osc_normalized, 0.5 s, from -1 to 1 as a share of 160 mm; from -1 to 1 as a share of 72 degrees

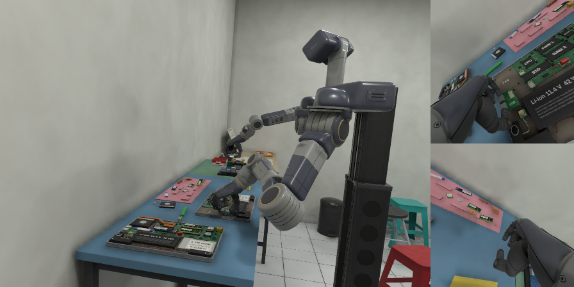R 432 -428 152, 0 1 -100, 98 -20 0, 12, tips 18 28 106, 17 66 108, 6 43 74, -10 41 66, -21 39 60. L 390 69 23, 0 -9 -100, -100 4 0, 18, tips 17 -23 107, 17 -69 108, 7 -45 64, -10 -43 57, -22 -41 52. Base. Camera 260 1132 404, 17 -98 -11, -98 -18 7

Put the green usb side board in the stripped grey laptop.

[0.000, 0.000, 0.000, 0.000, 0.000, 0.000, 0.75, 0.000, 0.000, 0.000, 0.000, 0.000, 0.000, 0.000, 0.000, 0.000, 0.000, 0.000, 0.000, 0.000, 0.000, 0.000, -0.005, -0.004, -0.041, -0.006, 0.017, 0.007, 0.93, 0.000, 0.000, 0.000, 0.000, 0.000, 0.000, 0.000, 0.000, 0.000, 0.000, 0.000, 0.000, 0.000, 0.000, 0.000, 0.000, 0.000, 0.000]
